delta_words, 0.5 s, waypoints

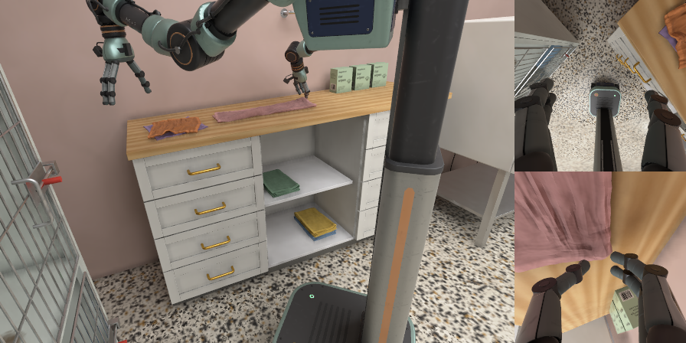R 215 319 1522, 24 87 42, -39 -31 87, 29, tips 0 -24 146, 12 23 147, -12 23 147. L -379 149 863, 0 100 0, 40 0 92, 126, tips 0 75 145, 12 -74 147, -12 -74 147. Camera 1249, -3 44 90, 100 7 0

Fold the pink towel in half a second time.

R left 2 up 29 near 11 tipnear 15 ccw 7 tipright 9 close 1t500500500i500499500m500499500 L right 0 tipaway 0
